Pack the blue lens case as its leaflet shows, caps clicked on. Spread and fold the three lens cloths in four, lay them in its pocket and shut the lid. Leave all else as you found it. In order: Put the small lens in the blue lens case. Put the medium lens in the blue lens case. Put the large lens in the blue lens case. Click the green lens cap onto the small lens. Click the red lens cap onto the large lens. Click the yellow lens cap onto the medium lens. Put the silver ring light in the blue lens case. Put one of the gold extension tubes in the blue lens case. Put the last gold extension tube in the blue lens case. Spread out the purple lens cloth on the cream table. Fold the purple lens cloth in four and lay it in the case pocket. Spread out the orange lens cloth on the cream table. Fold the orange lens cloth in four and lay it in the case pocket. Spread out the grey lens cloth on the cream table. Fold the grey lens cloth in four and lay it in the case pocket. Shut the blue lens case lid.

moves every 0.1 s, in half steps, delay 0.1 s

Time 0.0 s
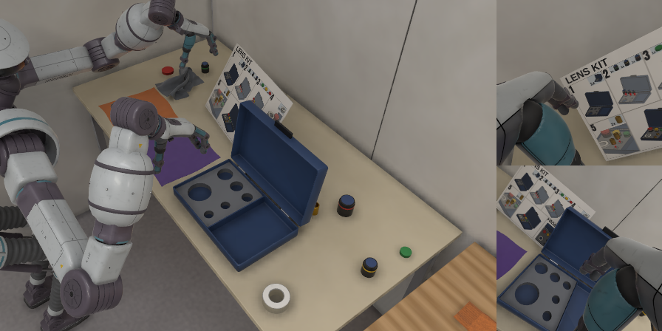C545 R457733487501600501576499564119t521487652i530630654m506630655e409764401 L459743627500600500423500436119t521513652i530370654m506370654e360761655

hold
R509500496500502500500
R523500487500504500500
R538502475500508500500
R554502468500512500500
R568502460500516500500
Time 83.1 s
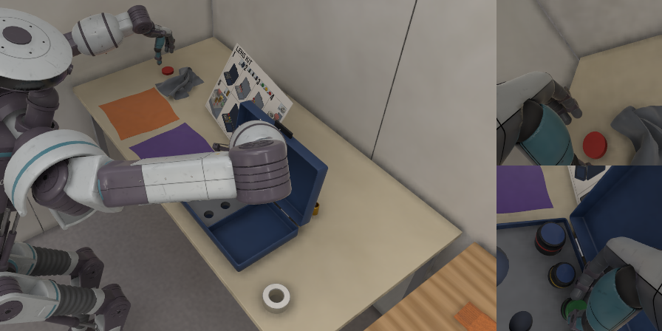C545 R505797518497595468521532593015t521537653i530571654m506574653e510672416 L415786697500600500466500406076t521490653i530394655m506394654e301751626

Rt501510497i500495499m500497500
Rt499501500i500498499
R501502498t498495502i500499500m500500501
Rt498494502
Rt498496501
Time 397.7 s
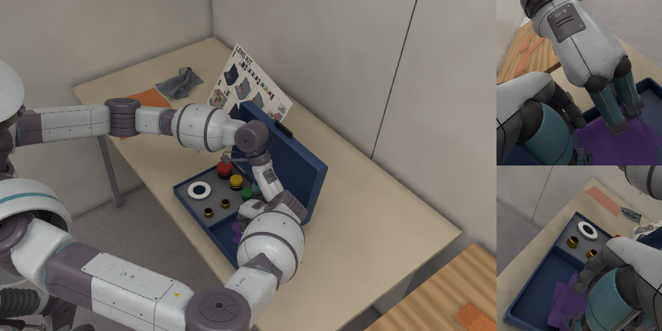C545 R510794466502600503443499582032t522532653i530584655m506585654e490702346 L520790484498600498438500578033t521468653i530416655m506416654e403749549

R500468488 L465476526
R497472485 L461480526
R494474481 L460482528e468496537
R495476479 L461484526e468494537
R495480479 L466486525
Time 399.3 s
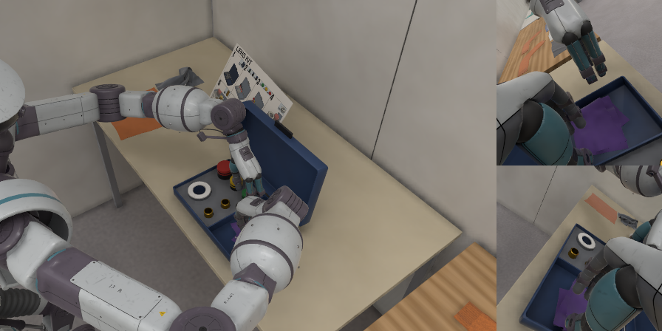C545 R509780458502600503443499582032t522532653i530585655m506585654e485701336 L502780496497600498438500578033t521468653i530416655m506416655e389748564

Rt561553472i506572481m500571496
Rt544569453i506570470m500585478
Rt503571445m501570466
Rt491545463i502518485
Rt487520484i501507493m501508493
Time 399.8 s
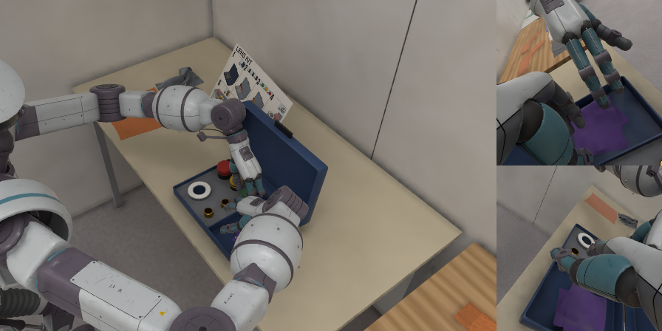C545 R509780458502600503443499582045t590606608i536667630m506676639e485701336 L502780496497600498438500578033t521468653i530416655m506416655e389748564

Rt495500502i496491509m500488510
Rt495484512i489455529m499442528
Rt487467516i489414533m500390504
Rt473453510i495404517m502389457
Rt461446496i499436501m503432444
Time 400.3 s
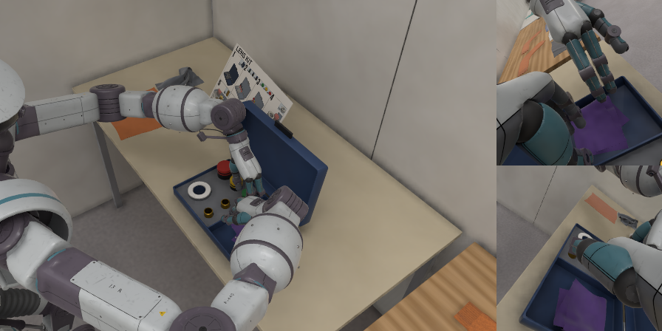C545 R509780458502600503443499582000t571610605i526628654m506622655e485701336 L502780496497600498438500578033t521468653i530416655m506416655e389748564

Rt471462494m502480463
Rt482479494i500495499m501496489
Rt489493496i500502501m500499493
Rt487495494i499507502m500500494 L499500502
R495504504500502500500t488492497 L492498507500498500500
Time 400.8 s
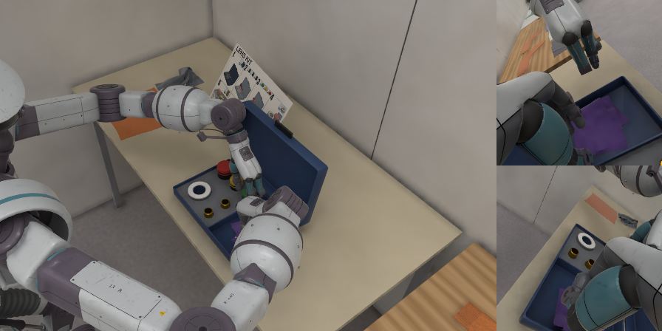C545 R509780458502600503443499582000t544564605i527552651m509554597e485701336 L502780496497600498438500578033t521468653i530416655m506416655e389748564

R492510511499506502500t486491497 L484496516501494498500
R488516518497508501500t487492496i499507503 L474494527501490498500
R485520524498512499500t487495496 L466494536501486498500
R481524526500514500500t487492496i499508503 L460494544501484498500
R480526528499514502500t487491497 L456492547501484498500e444494540
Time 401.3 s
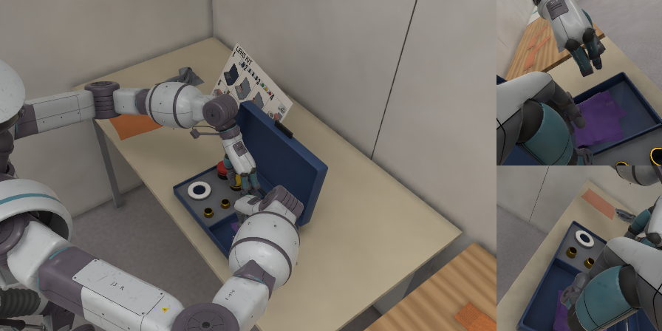C545 R507783461502600502447499585000t544564605i527551650m508554593e486701338 L498779501498600498434500575033t521468653i530416655m506416655e382749570

R481526531499516502500t489494496 L455492548503484499500
R481526531499516502500t487491497 L457492549503482499500
R480530528499514502500t488494494 L459498550500480500500
R480530528500514500500 L463498551500480500500
R484532521500510500500t489492497 L465500552500478500500
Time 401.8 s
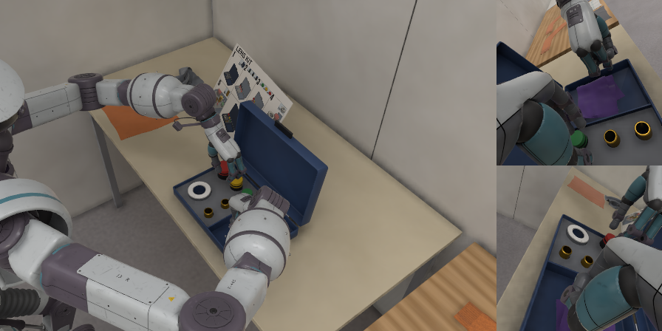C545 R501790469500600500460500592000t544565605i527552651m508554593e489700344 L486777515500600500421500561033t521468653i530416655m506416655e367748579

R487534516500506500500t487494497 L463500551499478502500
R491540513t489494496 L462500552499478502500e444492527
R492542511t488494494 L463500551500478500500
R493538508t489493496i499504502 L469500544502480501500
R494528506t488494495 L474500536500484500500
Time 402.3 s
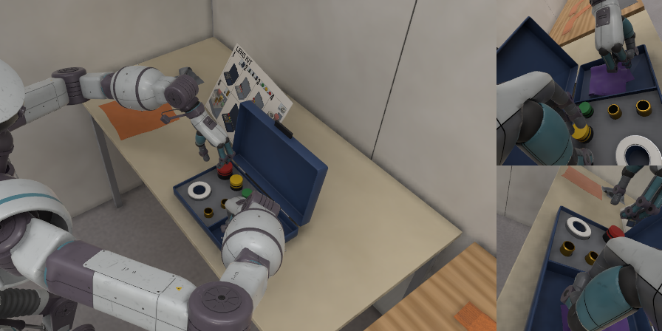C545 R498801474500600500465500594000t544565605i527553651m508554593e492701350 L476777529501600500410501544033t521468653i530416655m506416655e351747586

R495522504 L481500526500488500500
R496516503t489492497i500503501 L486500517500492500500
R499508502t489493496 L494500511502496501500
Rt487494496i500502501
Ri499503501
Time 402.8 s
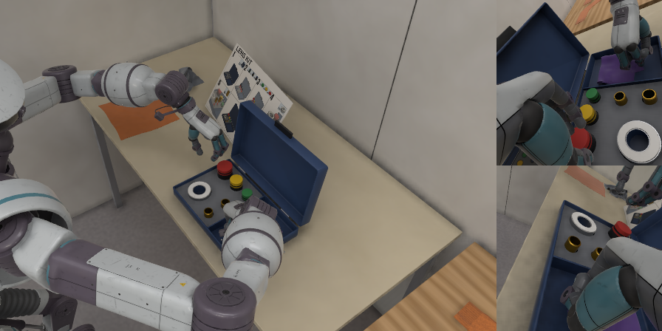C545 R497806475500600500465500594000t544564605i527553651m508554593e493702352 L471777536501600500406501534033t521468653i530416655m506416655e344747589

Rt487492495
Rt487492497
R500500500t488495494
R500502500t488495495
R500504500t487493495
R500504500t488495495
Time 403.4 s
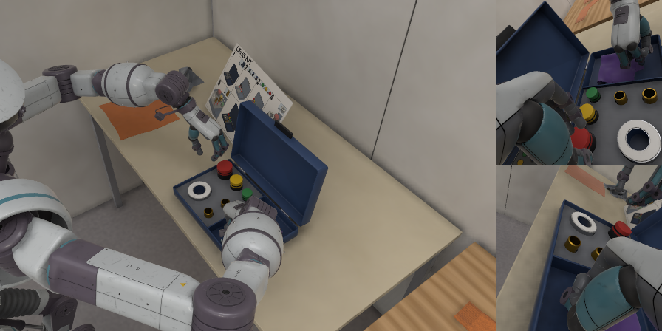C545 R497806475500600500465500594000t544563605i527551650m508554593e493702352 L471777536500600500406500534033t521468653i530416655m506416655e345747589

Rt487493495
R500502500t488495495
R500504500t487493495
Rt488495495
R498502504t487493495i499505502
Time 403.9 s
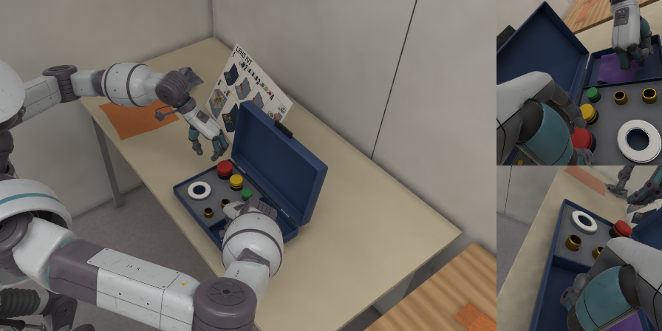C545 R497807475500600500465500594000t544563605i527551650m508554593e493702352 L471777536500600500406500534033t521468653i530416655m506416655e345747589

R497502505t488495495
R496504507t487493495i499505502
R494504506t488495495
R494502506t487493495
R496502507t488495495
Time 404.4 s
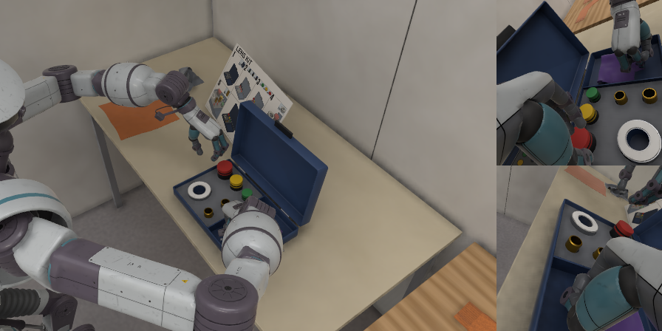C545 R496808477500600500465500594000t544563605i527550650m508554593e494702354 L471777536500600500406500534033t521468653i530416655m506416655e345747589

R495502509t487493495
R496504507t488495495
R497502505t487493495
Rt488495495
Rt487493495
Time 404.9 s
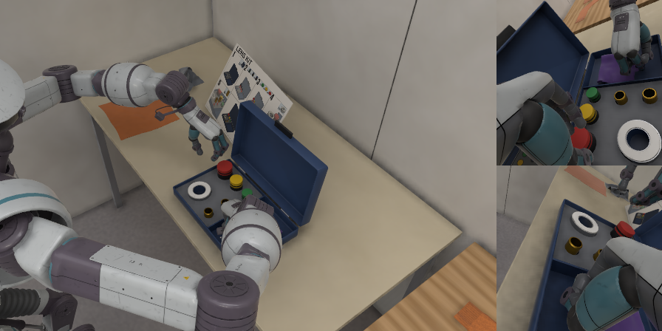C545 R495808478500600500465500594000t544563605i527550650m508554593e494702356 L471777536500600500406500534033t521468653i530416655m506416655e345747589

Rt488495495
R502500496t487493495
R509500484t488495495
R516500475t487493495
R513498480t488495495
Rt487493495
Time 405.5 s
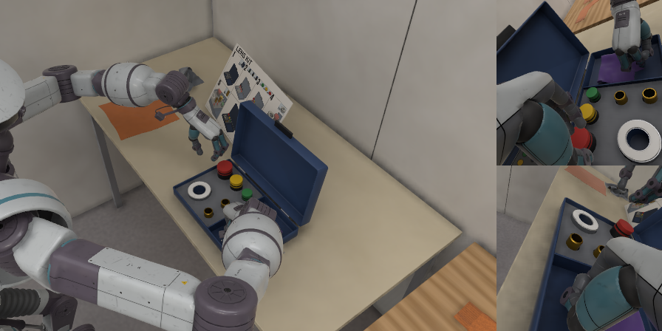C545 R497808475500600500465500594000t544563605i527550650m508554593e493703353 L471777536500600500406500534033t521468653i530416655m506416655e345747589

Rt488495495
Rt487493495
Rt488495495
Rt487493495
R501502498t488495495
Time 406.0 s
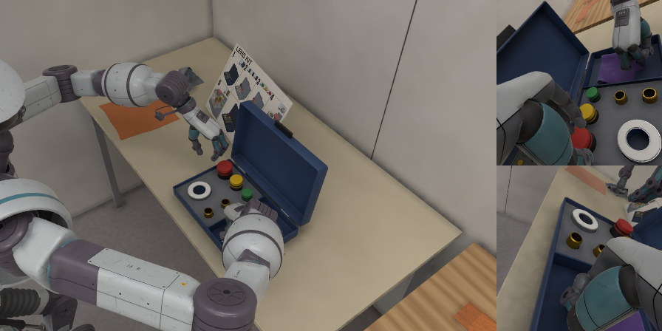C545 R497808475500600500465500594000t544563605i527550650m508554593e493703352 L471777536500600500406500534033t521468653i530416655m506416655e345747589

R500504500t487493495
R500506500t488495495
R500508500t487493495
R500508500t488495495
R500500500t487493495i499506503
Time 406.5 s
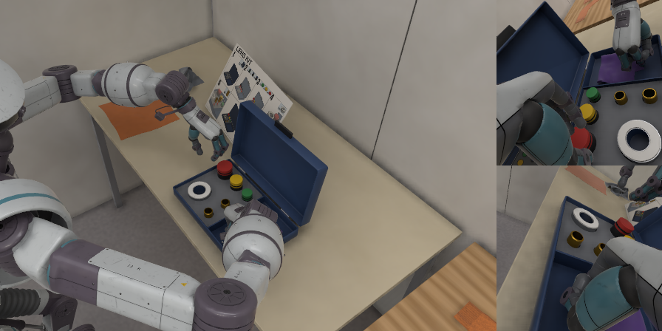C545 R497809475500600500465500594000t544563605i528550650m508554593e493703352 L471777536500600500406500534033t521468653i530416655m506416655e345747589

Rt488495495i499508503
Rt487493495
Rt487492497i498508503
Rt487492495
Rt488495495
Rt487492495i498509504
R500502500t487492496
Rt488495494i498509504
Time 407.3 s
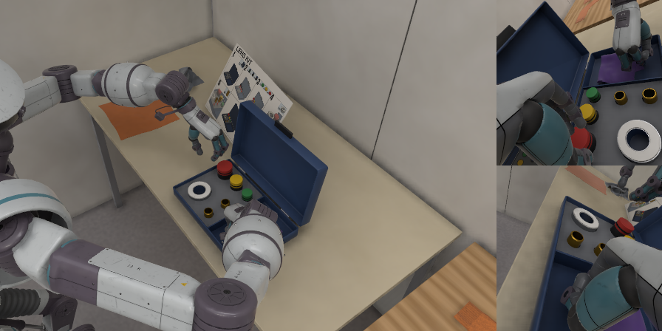C545 R497809475500600500465500594000t544564606i528548649m508554593e493703352 L471777536500600500406500534033t521468653i530416655m506416655e345747589

R500502500t487491497
Rt488492495i498509504
R497504505t488495495i498509504
R495504509t487493495i498511504
R493502508t488495495i498512504
R493502508t488492495i497515506
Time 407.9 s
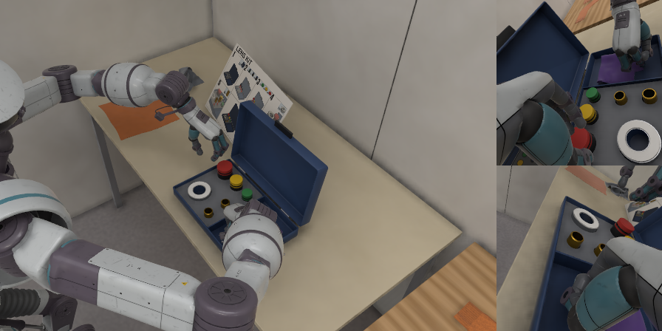C545 R497809475500600500465500594000t544564606i528548649m508554593e494703353 L471777536500600500406500534033t521468653i530416655m506416655e345747589

R493502508t488492496i497518506
R496502507t488495493i496520507
R495502509t487491496i496521507
R496502507t488494495i496525508
R497504505t489492496i496525508
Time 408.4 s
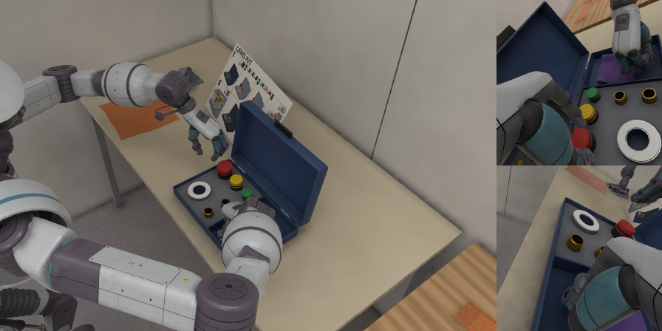C545 R495809477500600500465500594000t543565607i528549649m508554593e494702355 L471777536500600500406500534033t521468653i530416655m506416655e345747589

Rt489492496i496527508
R499504502t489492495i495529508
Rt489493495
Rt488492494i496524505
Rt489492494i496525505
Rt490493495
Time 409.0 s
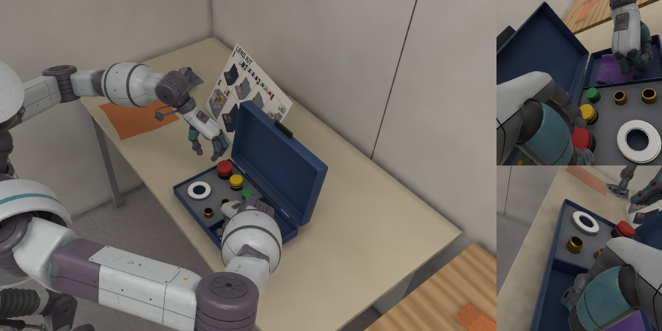C545 R495808478500600500465500594000t543564607i526556652m508554593e494702355 L471777536500600500406500534033t521468653i530416655m506416655e345747589

R503506504t488495493
R503504506t488491496i496525506
R504504509t488492493i496526505
R506506510t488492494i496526505
R506510510t492498494i497520503
R506510510t498499498i497518503
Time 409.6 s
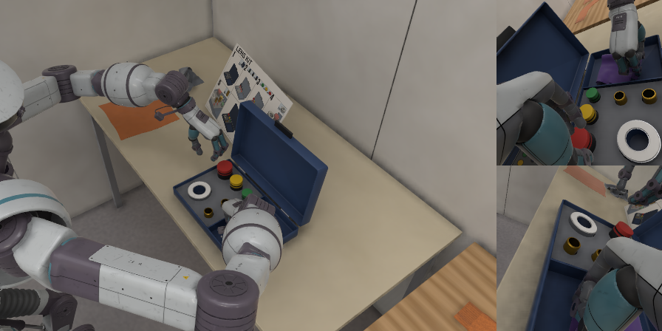C545 R496808479500600500465500594000t531556602i525567656m508554593e495702356 L471776536500600500406500534033t521468653i530416655m506416655e345747589

R506510510t499499498i497517502
R506510510
Ri498515502
Ri498513502
Ri498511502
Ri498510502
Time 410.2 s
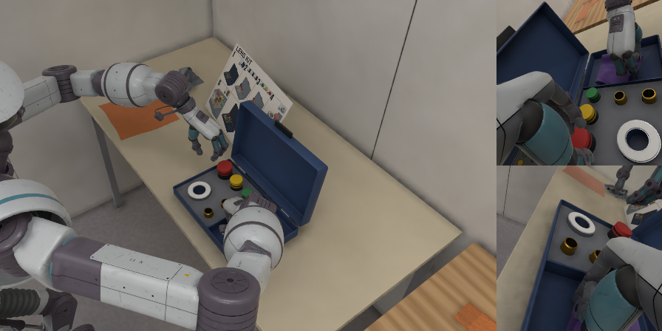C545 R496808480499600500465500594000t530555600i524569656m508554593e495702358 L471777536500600500406500534033t521468653i530416655m506416655e345747589

R504508502i498508501
R504498502i499507501
R504486500i499504501
R504468497499502497500i500498500
R499458493501506498500i501490498
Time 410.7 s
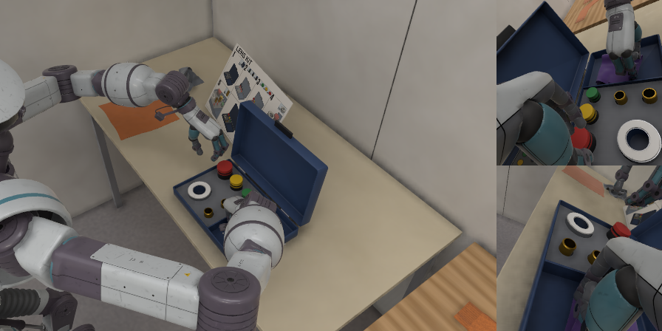C545 R497806481500600500465500594000t530555600i523575657m508554593e495701357 L472777536500600500406500534033t521468653i530416655m506416655e345747589

R498458487500512500500i501490498
R499466481499518502500i502490498
R500470479500522500500i501493498
R499476477500522500500
R499476477500522500500
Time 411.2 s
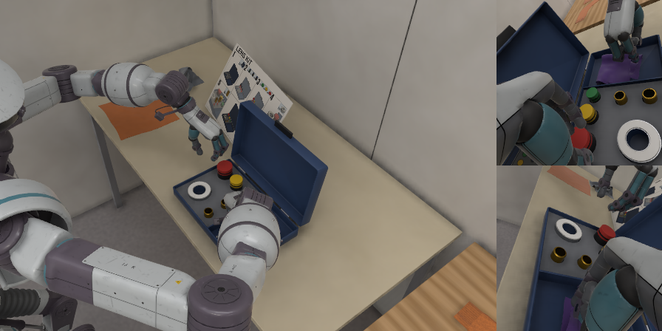C545 R497797477500600500475500597000t530555600i525562654m508554593e491696349 L471777536500600500406500534033t521468653i530416655m506416655e345747589

R499476477498524499500
R501474478498524499500
R501474478500522500500
R501476478500522500500
R502478480500524500500
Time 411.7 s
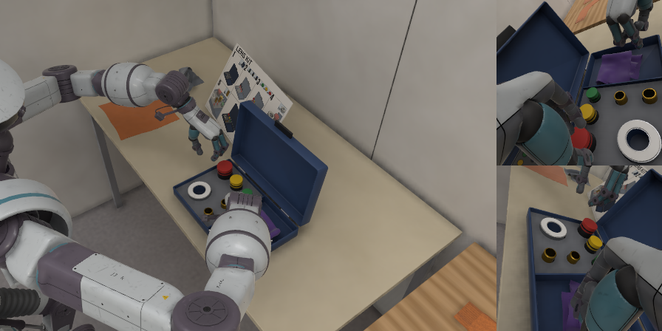C545 R496790470500600500499500600000t530555600i526561654m508554593e486694339 L471777536500600500406500534033t521468653i530416655m506416655e345747589

R502482483498524499500
R503484486498522499500
R508484489500522500500
R508488489500524500500e489514483
R508488489500524500500
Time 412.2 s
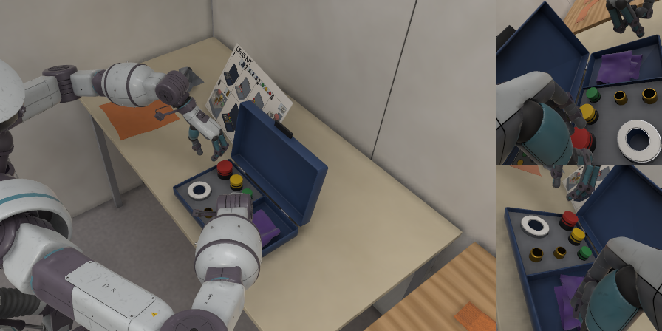C545 R497784466500600500520500598000t530555600i526561654m508554593e482696332 L471777536500600500406500534033t521468653i530416655m506416655e345747589

R507486488498522499500
R506484489499522497500
R506488489501524498500
R506488489500524500500
R508488489498522499500
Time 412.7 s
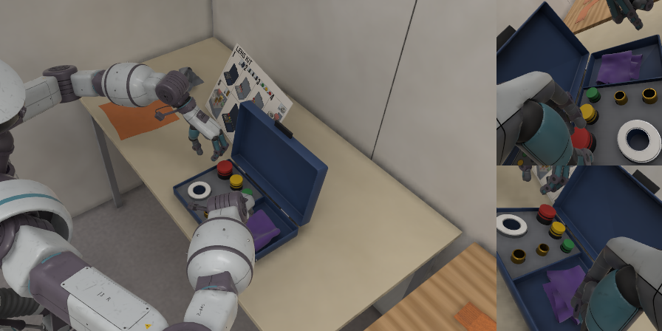C545 R499781463500600501541500591000t530555600i526561654m508554593e479699327 L471777536500600500406500534033t521468653i530416655m506416655e345748589

R508488490498518499500
R504490493500516500500
R503494495500512500500
R502496496500508500500
hold
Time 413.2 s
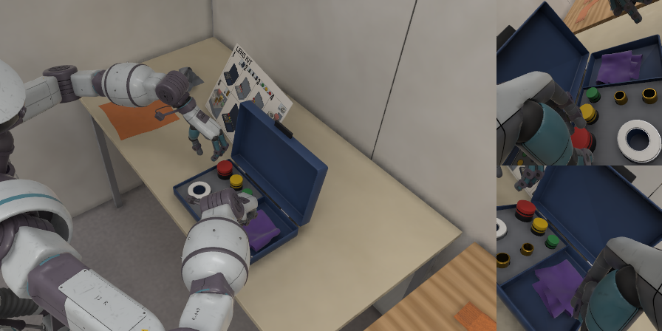C545 R501778460500600500556500583000t530555600i526561654m508554593e478699326 L471777536500600500406500534033t521468653i530416655m506416655e345748589

hold
L489502512500494500500m500499500
L476504528500490500500t500504500i500496500m500496500
R500500500 L462506545500484500500t500508500i500493500m500492500
L453508556500478500500t500510500i500490500m500490500
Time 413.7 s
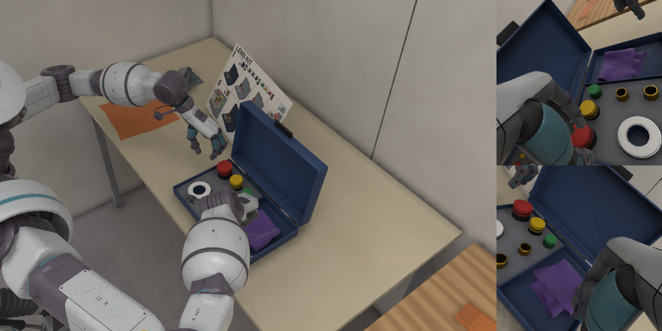C545 R501778460500600500557500582000t530555600i526561654m508554593e478699325 L469777539500600500405500531034t521469653i530415655m506414655e341748590

L445512568500472500500t500510500i500490500m500490500e422492514
L439512574500470500500
L435510576500470500500
L436514575500470500500
L438512576500470500500
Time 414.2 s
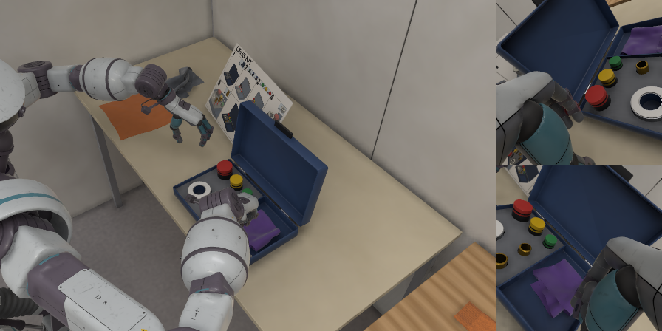C545 R501778460500600500557500582000t530555600i526561654m508554593e478699326 L454780557500600500400500506059t521481653i530402655m506402655e320746593

L436512575502470501500e421482502
Re500506500 L435514576502472501500e422478501
L435518574500474500500e424482497
L436522572499476502500e426486494
L437524570502480501500e430484491
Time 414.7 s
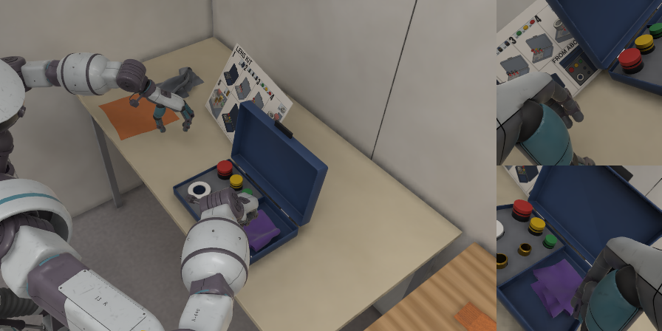C545 R501778460500600500557500582000t530555600i526561654m508554593e477700325 L437784577501600500402501479060t521482653i530402655m506402655e298743593

R500500500 L436526572502482501500e432480490
L434528571500480500500
L435528569500480500500
L435528569500482500500
L436530567500482500500
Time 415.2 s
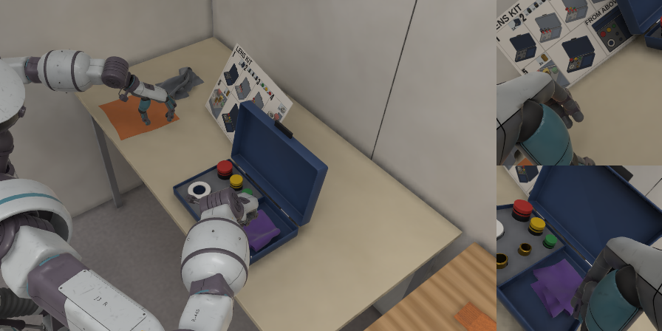C545 R501778460500600500557500582000t530555600i526561654m508554593e477700325 L420791597500600500408500461060t521482653i530402655m506402655e279738590

L441534561502482501500
L456538547502486501500
L473540529500492500500
L488540514
L496532507
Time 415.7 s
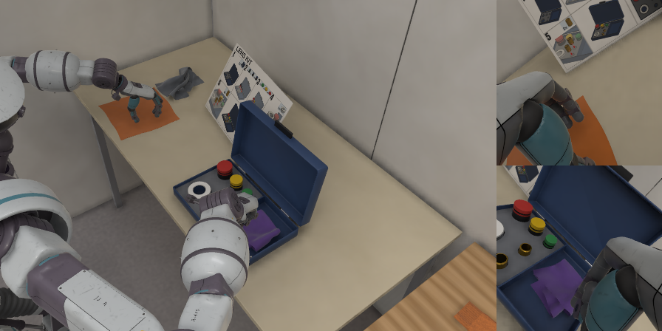C545 R501778460500600500557500582000t530555600i526561654m508554593e477700325 L407799610500600500414500449060t521482653i530402655m506402655e269735587

L499520502
Le504496502
hold
hold
hold
